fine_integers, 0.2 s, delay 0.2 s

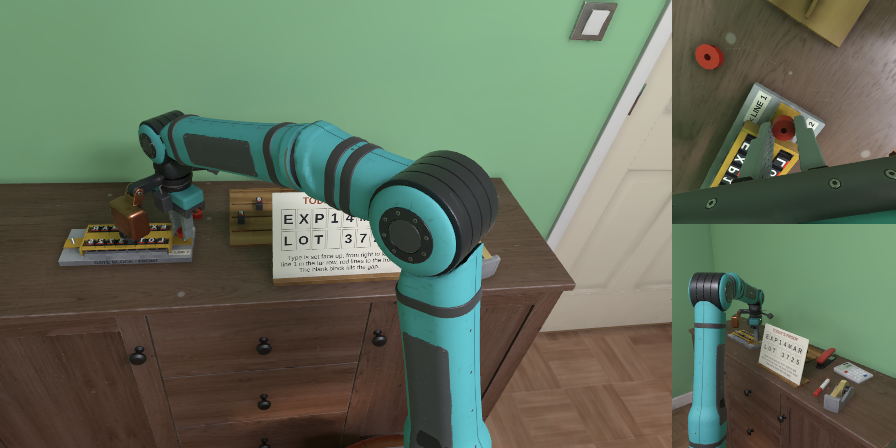R 529 518 50, 0 0 -100, -64 -77 0, 24. Camera -249 284 745, 76 -9 -64, -4 -99 9
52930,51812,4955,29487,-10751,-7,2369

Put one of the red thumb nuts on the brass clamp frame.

52959,51823,3735,29490,-10758,-6,0
